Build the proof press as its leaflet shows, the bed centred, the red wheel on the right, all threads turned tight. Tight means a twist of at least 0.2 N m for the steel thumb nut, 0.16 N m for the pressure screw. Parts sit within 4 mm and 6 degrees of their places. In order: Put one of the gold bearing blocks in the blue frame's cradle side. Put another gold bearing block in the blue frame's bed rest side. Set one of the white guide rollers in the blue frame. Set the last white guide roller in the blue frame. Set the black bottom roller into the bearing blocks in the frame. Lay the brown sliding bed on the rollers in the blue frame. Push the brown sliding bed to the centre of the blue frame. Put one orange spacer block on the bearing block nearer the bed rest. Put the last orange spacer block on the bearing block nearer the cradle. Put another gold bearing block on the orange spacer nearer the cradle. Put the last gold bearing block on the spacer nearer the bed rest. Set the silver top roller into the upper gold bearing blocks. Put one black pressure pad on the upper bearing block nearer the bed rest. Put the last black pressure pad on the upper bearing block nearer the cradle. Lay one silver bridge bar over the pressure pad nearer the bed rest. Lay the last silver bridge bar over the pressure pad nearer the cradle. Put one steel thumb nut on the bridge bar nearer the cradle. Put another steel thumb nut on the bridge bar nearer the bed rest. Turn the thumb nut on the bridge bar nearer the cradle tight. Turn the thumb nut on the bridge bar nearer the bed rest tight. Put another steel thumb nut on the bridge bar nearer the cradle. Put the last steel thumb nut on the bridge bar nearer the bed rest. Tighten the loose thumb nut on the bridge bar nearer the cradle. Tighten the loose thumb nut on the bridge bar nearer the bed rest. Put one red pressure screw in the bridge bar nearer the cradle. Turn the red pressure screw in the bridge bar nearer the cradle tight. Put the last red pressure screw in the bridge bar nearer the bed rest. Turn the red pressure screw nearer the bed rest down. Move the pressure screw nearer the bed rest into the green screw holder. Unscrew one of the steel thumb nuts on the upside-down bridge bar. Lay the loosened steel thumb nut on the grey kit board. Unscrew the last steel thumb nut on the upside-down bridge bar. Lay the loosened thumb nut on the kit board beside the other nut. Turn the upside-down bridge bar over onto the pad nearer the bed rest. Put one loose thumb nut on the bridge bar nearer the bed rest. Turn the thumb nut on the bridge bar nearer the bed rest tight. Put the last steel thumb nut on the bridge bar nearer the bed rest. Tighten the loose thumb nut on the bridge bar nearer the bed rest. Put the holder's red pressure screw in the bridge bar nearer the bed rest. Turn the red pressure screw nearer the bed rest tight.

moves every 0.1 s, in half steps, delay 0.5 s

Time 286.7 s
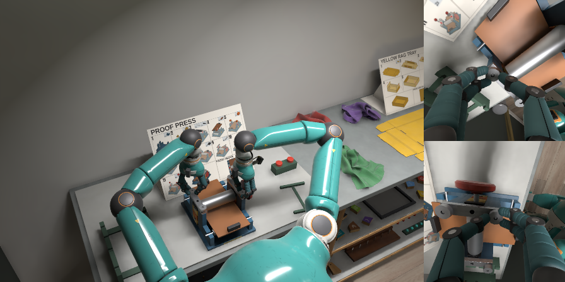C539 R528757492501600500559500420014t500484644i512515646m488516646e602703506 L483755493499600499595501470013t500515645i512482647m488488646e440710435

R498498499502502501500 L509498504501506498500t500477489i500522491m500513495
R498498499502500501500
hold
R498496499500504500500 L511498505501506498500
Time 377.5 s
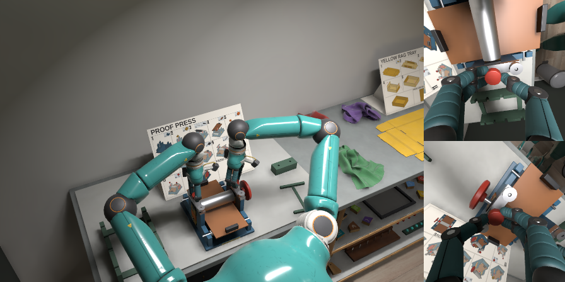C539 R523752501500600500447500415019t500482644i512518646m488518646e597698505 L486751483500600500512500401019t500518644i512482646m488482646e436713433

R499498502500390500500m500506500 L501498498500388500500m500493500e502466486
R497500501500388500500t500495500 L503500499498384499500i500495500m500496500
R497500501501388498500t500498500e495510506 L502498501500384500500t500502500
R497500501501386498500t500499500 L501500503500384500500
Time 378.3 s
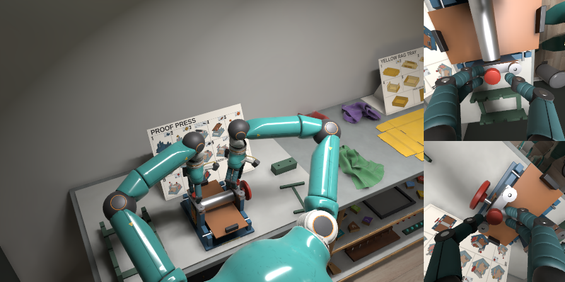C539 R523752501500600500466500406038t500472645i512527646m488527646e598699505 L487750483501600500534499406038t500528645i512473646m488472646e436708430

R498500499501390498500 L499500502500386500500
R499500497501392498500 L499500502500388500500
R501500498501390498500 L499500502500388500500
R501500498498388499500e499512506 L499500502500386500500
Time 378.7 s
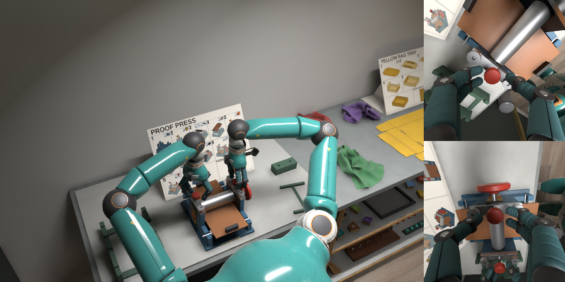C539 R522752501500600500550500413040t500471645i512528646m488528646e597702507 L487750483501600500594499466039t500528645i512472646m488472646e437703428

R501502498498386499500 L497500501499384502500
R501502498501386498500t500503500i500499500m500498500 L497502501499384502500t500499500i500501500m500502500
R501502498501386498500t500511500i500490500m500490500e497512505 L497502501502384501500t500490500i500510500m500511500
R501500498500390500500t500512500i500489500m500488500 L498500499502388501500i500511500m500512500
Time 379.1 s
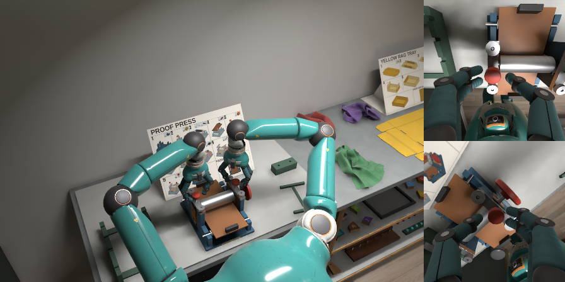C539 R522752501500600500598500479040t500471646i512528646m488528646e595705509 L487750484500600500587499550039t500528645i512472646m488472646e440698426

R501500498500426500500t500511500i500489500m500489500 L498500499500424500500t500489500i500511500m500511500
R502500501500472500500t500506500i500496500m500495500 L500500500500470500500t500497499i500503499m500503499
R500500500500494500500t500509496i500495498m500495498 Lt500487495i500509497m500510496
R500502500t500519491i500487495m500487494 Lt500477489i500517493m500518492
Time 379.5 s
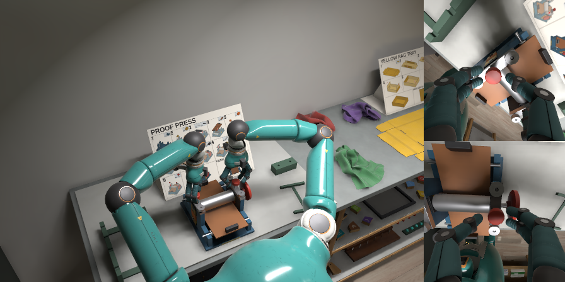C539 R522752500500600500579500561040t500471646i512528646m488528646e595709510 L487750484500600500517500599039t500528645i512472646m488472646e442693425

R500502500500504500500t500524488i500482493m500482492 L500500500500502500500t500474487i500520492m500521491
R499500502500536500500t500524488i500481492m500480492 L500498500500536500500t500473486i500521491m500522491
R499500502500574500500t500525487i500478491m500479491 L502498501500578500500
R499500502500594500500t500526487m500478491e503484493 L503498499500598500500e489520508
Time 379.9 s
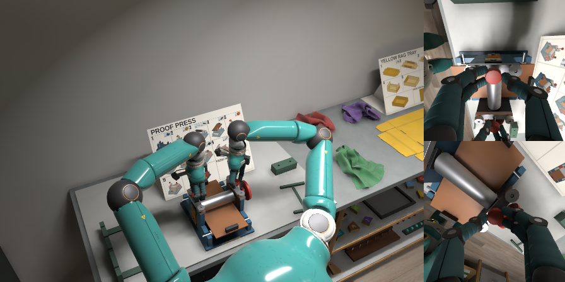C539 R523752500500600500536500593022t500480647i512520647m488519647e595710511 L487750484499600501462499592022t500520646i512481647m488481647e444689423

R499500502499600502500 L503498499500604500500
R501500503499600502500 L503498499500604500500
R501500503500600500500e503484493 L503498499500604500500
R499500502500600500500 L503498499501604498500
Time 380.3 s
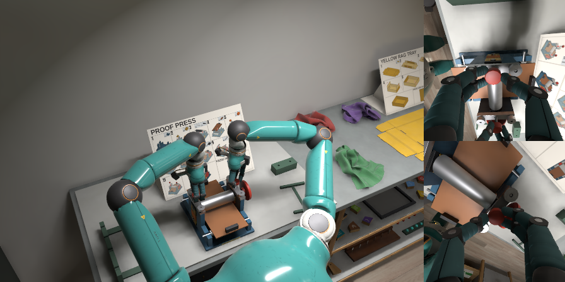C539 R523752500500600500546500589019t500483645i512520646m488518646e595710511 L486750484499600501472499596019t500518644i512482646m488482646e443690423

R499500502502600501500 L503498499501604498500e490518506
R501500503502600501500 L501498498500604500500
R502500501499600502500 L501498498500604500500
R502500501499600502500 L501498498501604498500
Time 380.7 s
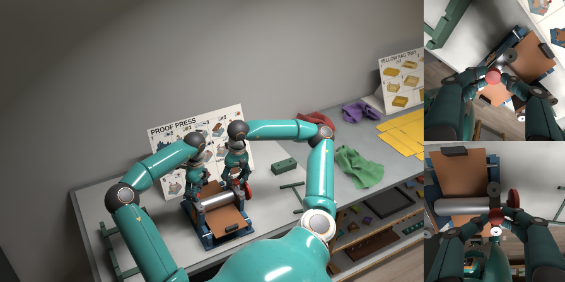C539 R522752501500600500597500526019t500483645i512520646m488518646e595706509 L487750484500600501555500584019t500518644i512482646m488482646e440697426

R502500501499598502500e504486491 L501498498501602498500e495518506
R502500501500566500500 L503498499500568500500
R502500501500526500500 L503498499500526500500
R500500500
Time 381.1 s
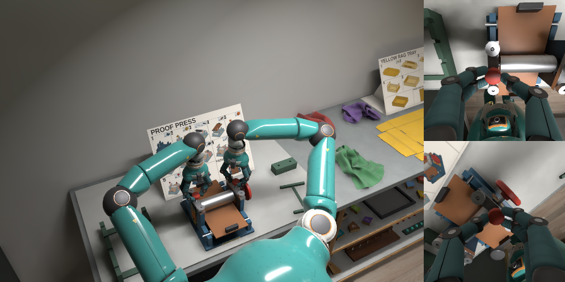C539 R522752501501600501592500461019t500483645i512520646m488518646e596704508 L487750483500600501596500529019t500518644i512482646m488482646e438700427

Ri500477490
hold
R500500500500500500500 L502498501500502500500
R500500500500522500500 L503498499500522500500
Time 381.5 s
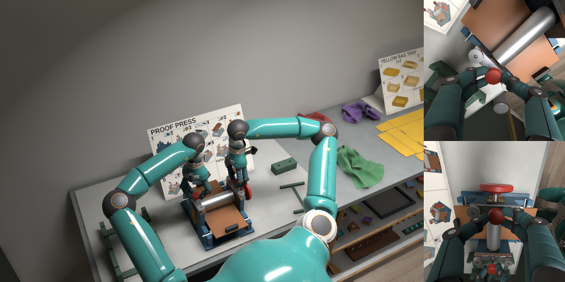C539 R523752501500600500549500413019t500483645i512520646m488518646e597702507 L487751483500600500593500463019t500518644i512482646m488482646e437705429

R502500501500552500500 L503498499498546499500
R503500499500566500500 L503498499498560499500
R503500499500568500500 L503498499501562498500
R503500499500546500500 L503498499501542498500
R500500500500518500500 L503498499500518500500
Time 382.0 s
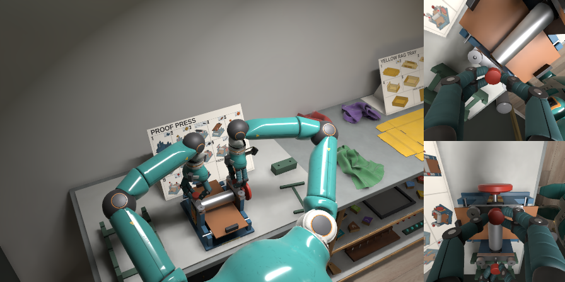C539 R523752501500600500546500411019t500483645i512520646m488518646e597702507 L487751483500600501592500460019t500518644i512482646m488482646e437705429

hold
hold
hold
R503500499501528503500e505490494
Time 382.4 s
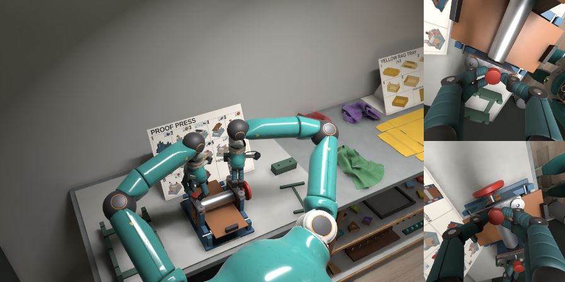C539 R523752501501600500503500400019t500483645i512520646m488518646e597701506 L487751483501600500570500428019t500518644i512482646m488482646e436707430

R503500499501558503500
R503500499500570500500
R502500501500566500500
R502500501500540500500
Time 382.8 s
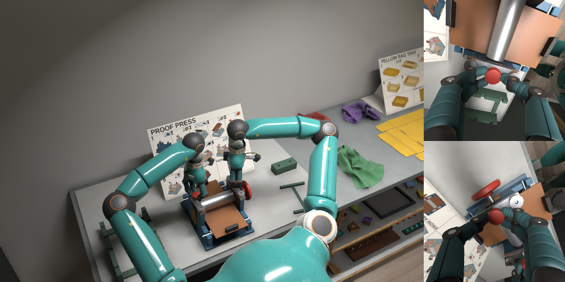C539 R523752501501600500495500400019t500483645i512520646m488518646e597701506 L487751483500600500565500424018t500518644i512481646m488483646e436708430

hold
hold
R500500500500500500500t500520491i500482493m500483493
R500500500500502500500t500507497i500494498m500494498
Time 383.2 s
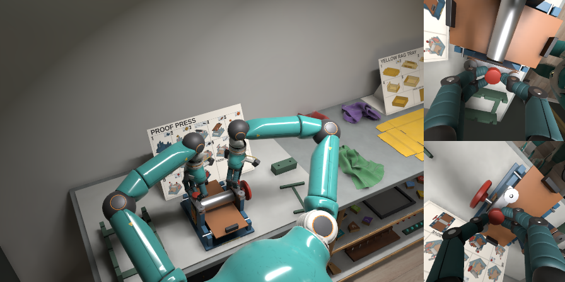C539 R523752501500600500455500411019t500483645i512520646m488518646e598699505 L487751483500600500565500424018t500518644i512481646m488483646e436708430

Rt500499500i500501500m500501500
R502500501500492500500t500498500i500502500m500502500
R500498500500452500500t500497500i500503500m500503500 Lt500474487i500522491
R499498502500408500500t500497500i500504500m500504500e498506504
R499500502500388500500t500491500i500508500m500508500
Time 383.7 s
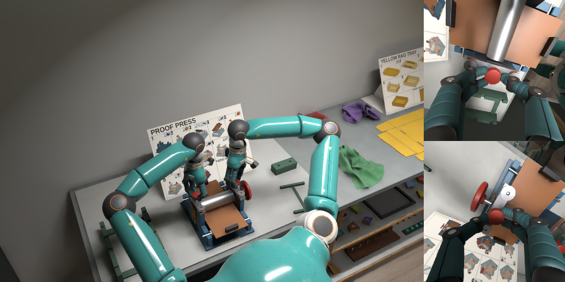C539 R523752501500600500445500416019t500483645i512520646m488518646e598699505 L487750483500600500565500424018t500518644i512481646m488483646e436708430

R498500499500384500500i500505500m500506500
R498500499501384498500
R498502499501386498500t500505500i500495500m500495500e495510506
R500502500501386498500t500511500i500488500m500488500
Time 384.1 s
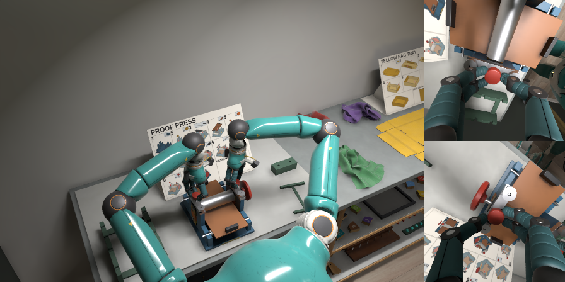C539 R523752501500600500467500405025t500479645i512523646m488521646e597700505 L487751483500600500565500424018t500518644i512481646m488483646e436708430

R501500498500392500500t500511500m500488500
R501500498498432499500t500502500i500498500m500498500
R500500500500484500500t500511496i500493497m500492497
R502500501500534500500t500522489i500484493m500485493
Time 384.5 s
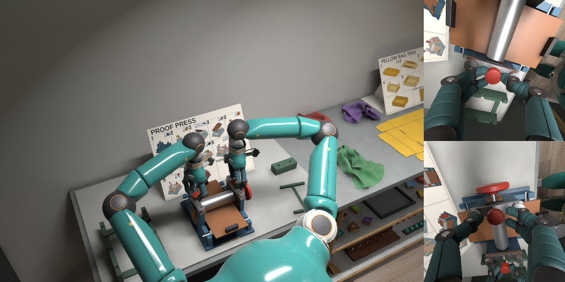C539 R522752501500600500542500409039t500472645i512528646m488527646e597702507 L487750483500600500565500424018t500518644i512481646m488483646e436708430

R502500501500572500500t500528486i500479491m500479491e503486493
R502500501500588500500
R502500501499584502500i500478491m500478491
R502500501499552502500
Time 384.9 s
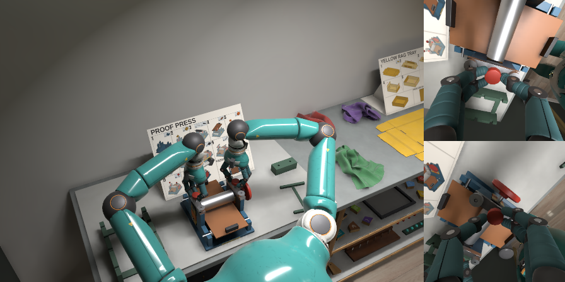C539 R522752501500600500592500460023t500479646i512520647m488519647e596705508 L487751483500600500565500424018t500518644i512481646m488483646e436708430

hold
hold
hold
R502500501500530500500
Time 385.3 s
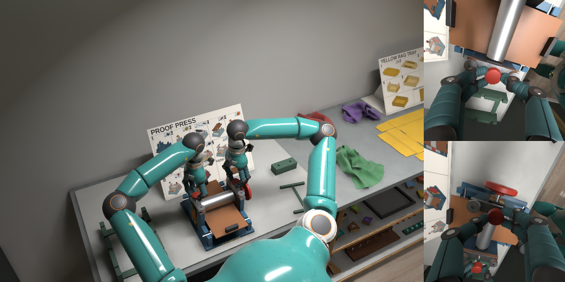C539 R522752501501600500560500420019t500483644i512519646m488518646e597703507 L487751483500600500565500424018t500518644i512481646m488483646e436708430

R502500501500560500500e503488493
R502500501500568500500
R503498499500564500500
R503500499500540500500
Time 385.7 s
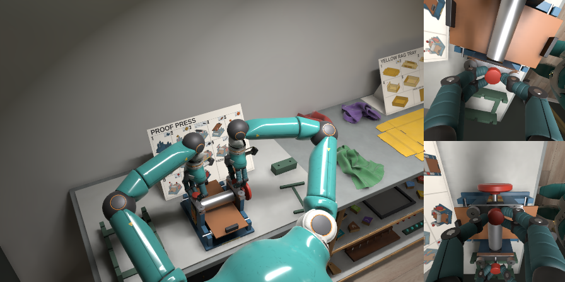C539 R522752501500600500547500412019t500483644i512519646m488518646e597703507 L487751483500600500565500424018t500518644i512481646m488483646e436708430

hold
R502500501500502500500
hold
R500500500500504500500
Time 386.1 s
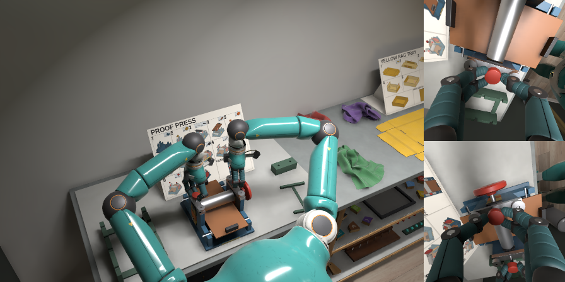C539 R523752501500600500513500401019t500483644i512519646m488518646e597701506 L487751483500600500565500424018t500518644i512481646m488483646e436708430

R500500500500526500500
R503500499500552500500
R503498499501564503500
R503498499501560503500e502488492
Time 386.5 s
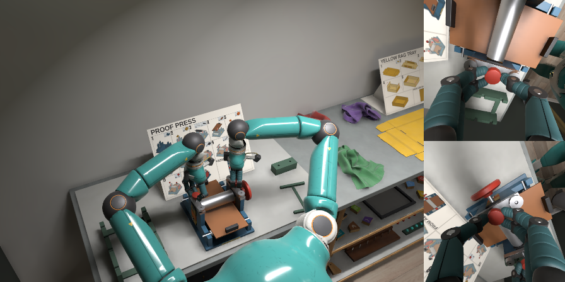C539 R523752501500600500495500400019t500483644i512519646m488518646e597700506 L487750483500600500565500424018t500518644i512481646m488483646e436708430

R502500501500538500500
R500500500
hold
hold
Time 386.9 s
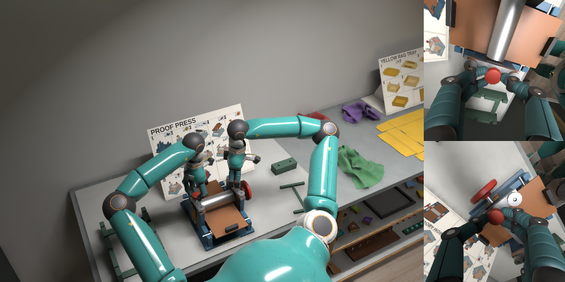C539 R523752501501600500475500403019t500483644i512519646m488518646e597700505 L487750483500600500565500424018t500518644i512481646m488483646e436708430

R502500501500528500500
R503500499500558500500
R501500498499570502500
R501500498499566502500
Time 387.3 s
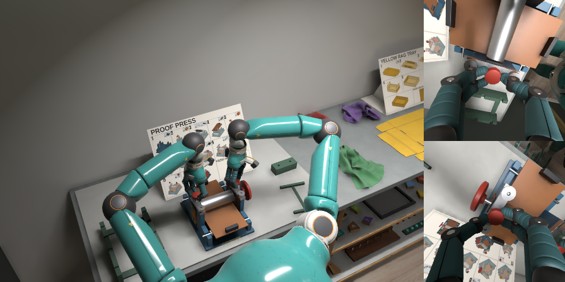C539 R523752501500600500448500415019t500483644i512519646m488518646e598698504 L487751483500600500565500424018t500518644i512481646m488483646e436708430

R503500499500540500500
hold
R500500500
hold
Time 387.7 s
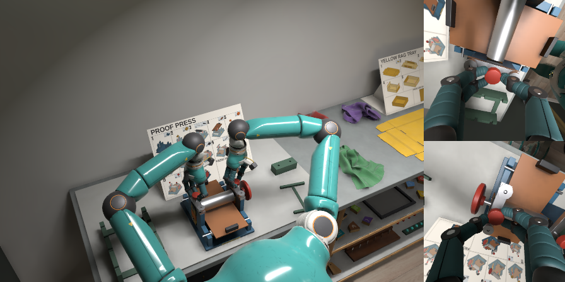C539 R523752501500600500431500428019t500483644i512519646m488518646e598698504 L487751483500600500565500424018t500518644i512481646m488483646e436708430

Rt500519492i500483494m500483494
R502500501500502500500t500507497i500494498m500494498
Rt500499500i500501500m500501500
Rt500498500i500502500m500502500
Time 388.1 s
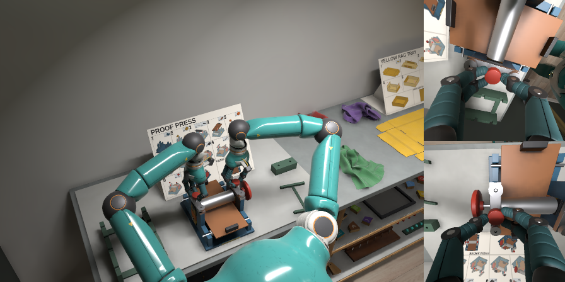C539 R523752501500600500412500453019t500483644i512519646m488518646e598697504 L487750483500600500565500424018t500518644i512481646m488483646e436708430

R500500500500494500500t500497500i500503500m500503500
R500498500500458500500t500497500i500504500m500504500e500500500
R500498500500420500500t500492500i500507500m500508500
R499498502500406500500t500493501i500505500m500506500
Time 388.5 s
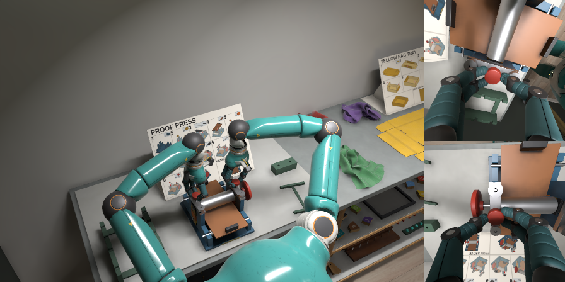C539 R523752501500600500412500453020t500482644i512520646m488518646e598697504 L487751483500600500565500424018t500518644i512481646m488483646e436708430

R499500502500402500500e497508505 Lt500475488i500523490
R499500502500402500500m500502500
R500500500501402498500t500499500
R500500500501400498500t500499500
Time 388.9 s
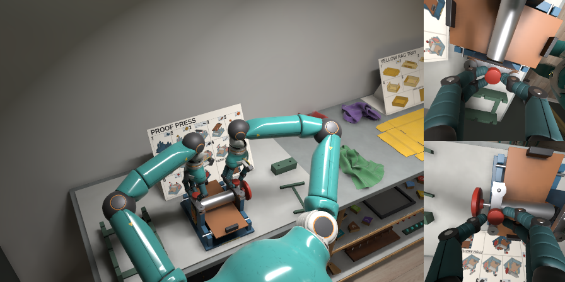C539 R523752501500600500424500435028t500478644i512524646m488522646e598697504 L487750483500600500565500424018t500518644i512481646m488483646e436708430

R500500500500400500500
R498500499500402500500e497508505
R500502500501402498500t500504500i500496500m500496500
R498502499501402498500t500512500i500489500m500488500
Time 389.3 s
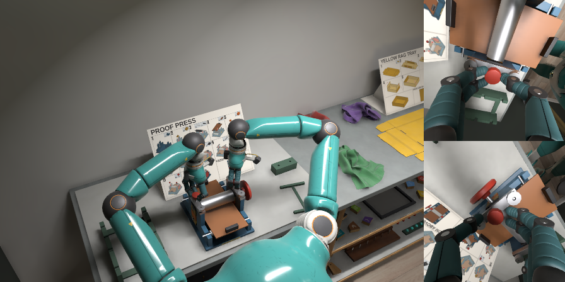C539 R523752501500600500497500400039t500472645i512528646m488528646e597700506 L487750483500600500565500424018t500518644i512481646m488483646e436708430

R500502500500408500500i500489500
R501500498500442500500t500505500i500496500m500496500
R503500499500486500500t500507497i500495498m500495498
R502500501500536500500t500518492i500487495m500487495e503490495
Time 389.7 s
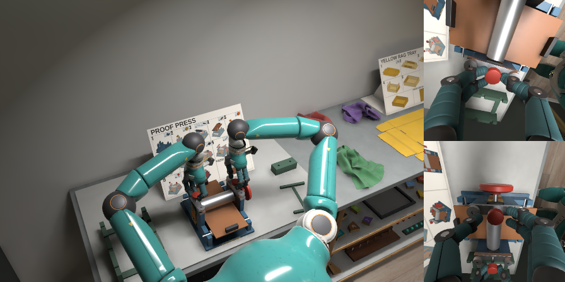C539 R522752501500600500559500419039t500471645i512528646m488528646e597702507 L487750483500600500565500424018t500518644i512481646m488483646e436708430

R502500501500572500500t500527486i500479491m500478491
R502498501499588502500i500479491
R502500501499584502500t500526487i500478491m500478491
R502500501500552500500
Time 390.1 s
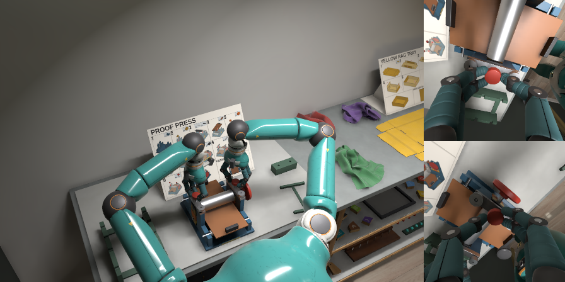C539 R522752501500600500592500460023t500480645i512520646m488520647e596705509 L487750483500600500565500424018t500518644i512481646m488483646e436708430

hold
R500500500500502500500
hold
R502500501500504500500
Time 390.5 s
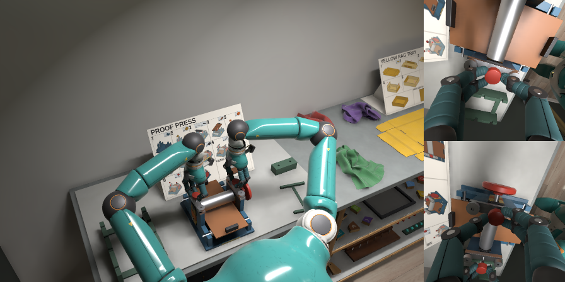C539 R523752501500600500559500420019t500483644i512519646m488519646e596703508 L487750483500600500565500424018t500518644i512481646m488483646e436708430

R502500501500528500500e505490494
R502498501500552500500
R502498501499562502500
R502500501499560502500
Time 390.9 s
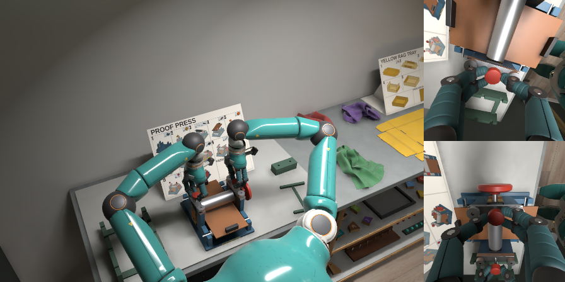C539 R522752501500600500547500412019t500483644i512519646m488518646e596703507 L487750483500600500565500424018t500518644i512481646m488483646e436708430

R503500499500538500500
hold
hold
R500500500
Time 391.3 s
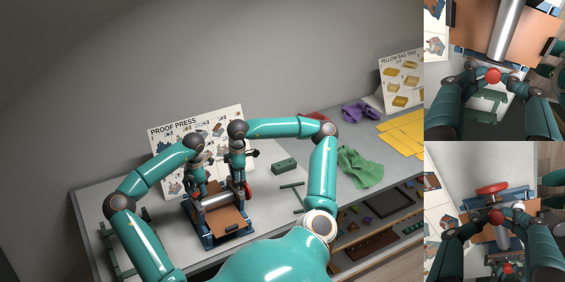C539 R523752501501600500522500402019t500483644i512519646m488518646e597701506 L487751483500600500565500424018t500518644i512481646m488483646e436708430

R500500500500504500500
R502500501500530500500
R502500501502556501500
R503500499502568501500e504486491
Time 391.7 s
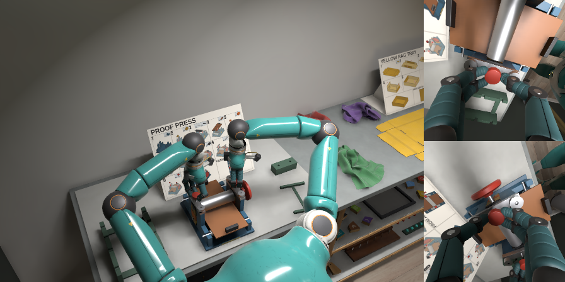C539 R523752501500600500499500400019t500483644i512519646m488519646e597701506 L487750483500600500565500424018t500518644i512481646m488483646e436708430

R503500499499564502500
R502500501499540502500
R502500501
hold
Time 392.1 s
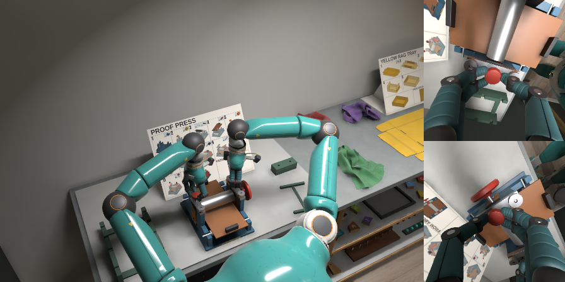C539 R523752501500600500483500401019t500483644i512519646m488519646e597701506 L487751483500600500565500424018t500518644i512481646m488483646e436708430

hold
R500500500500530500500
R501500498500560500500
R503500499500568500500
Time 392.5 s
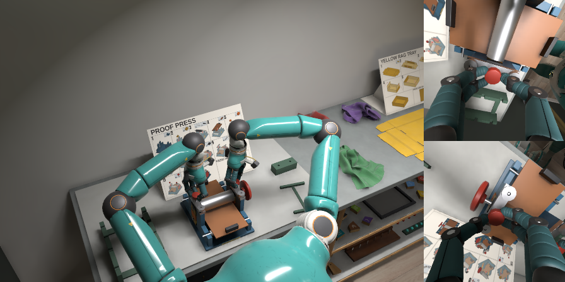C539 R523752501500600500448500415019t500483644i512519646m488519646e598699505 L487751483500600500565500424018t500518644i512481646m488483646e436708430

R503500499500564500500
R500500500499540502500
R500500500t500525488i500478491m500477490
R502500501500502500500
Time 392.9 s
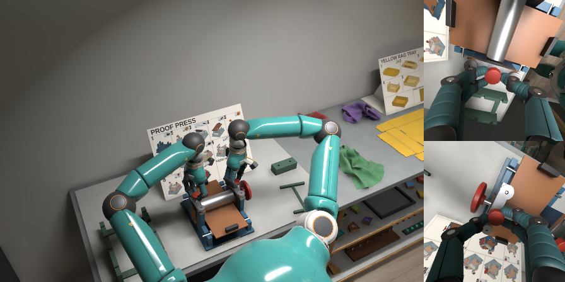C539 R523752501500600500435500424019t500483644i512519646m488519646e598698504 L487751483500600500565500424018t500518644i512481646m488483646e436708430

hold
hold
Rt500519492i500483494m500483494
R500500500500502500500t500507498i500494498m500494498
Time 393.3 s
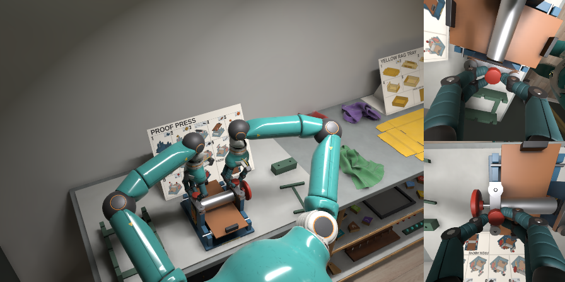C539 R523752501500600500412500453019t500483644i512519646m488518646e598697504 L487751483500600500565500424018t500518644i512481646m488483646e436708430

Rt500499500i500501500m500501500
R501500498500494500500t500498500i500502500m500502500e502494496
R502498501500458500500t500497499i500503500m500503500e501498498
R502496501500420500500t500497500i500504500m500504500
R499498502500404500500t500492500i500507500m500507500
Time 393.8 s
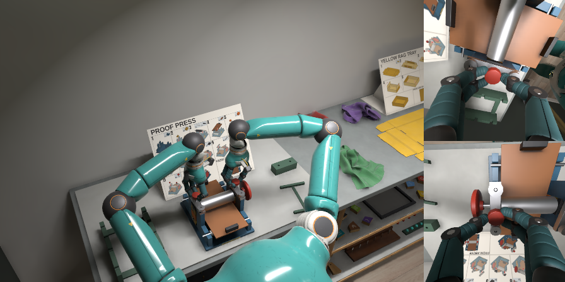C539 R523752501500600500412500453019t500482644i512519646m488518646e598697504 L487751483500600500565500424018t500518644i512481646m488483646e436708430

R499500502501402498500t500493501
R499500502501402498500
R497500501500402500500e497508505
R500500500500402500500
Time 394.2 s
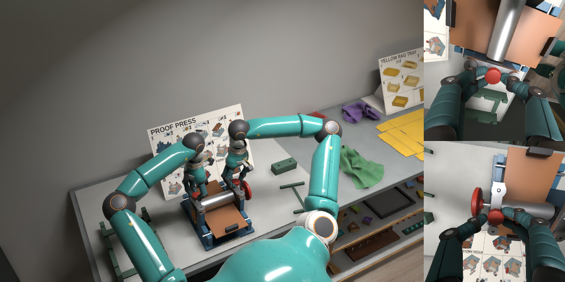C539 R523752501500600500424500435025t500479644i512522646m488521646e598697503 L487750483500600500565500424018t500518644i512481646m488483646e436708430

R500500500501400498500t500499500
R500502500501400498500
R498502499500402500500t500504500i500497500m500496500e497508505
R499500497500402500500t500511500i500489500m500488500
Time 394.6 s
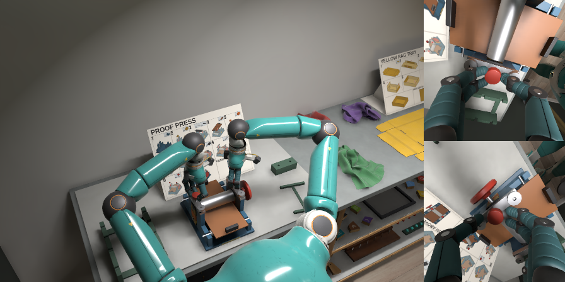C539 R523752502500600500488500401038t500472645i512528646m488527646e597700506 L487750483500600500565500424018t500518644i512481646m488483646e436708430

R501500498501408498500t500511500
R500502500501442498500t500510500i500489500m500490500
R500500500500486500500t500506498i500497499m500496499
R502500501499536502500t500516493i500489496m500488495
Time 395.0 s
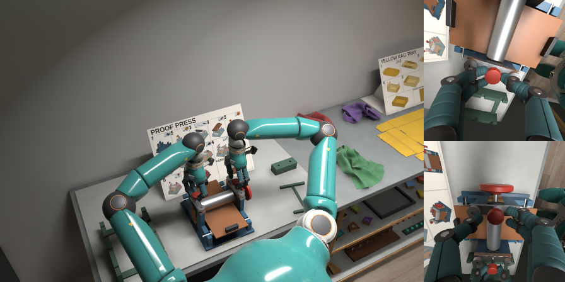C539 R523752501500600500559500420040t500471645i512528646m488528646e596703507 L487750483500600500565500424018t500518644i512481646m488483646e436708430

R502502501499572502500t500525486i500482492m500481491e505490494
R502500501500588500500t500525487i500480492m500480491
R502498501500584500500t500527486i500478491m500477490
R502500501499552502500t500526487i500477491
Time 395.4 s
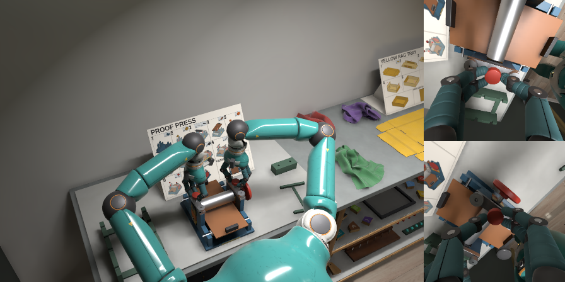C539 R522752501500600501592500461022t500480646i512520647m488519647e596705508 L487751483500600500565500424018t500518644i512481646m488483646e436708430

hold
R502500501500502500500
hold
R500500500500504500500
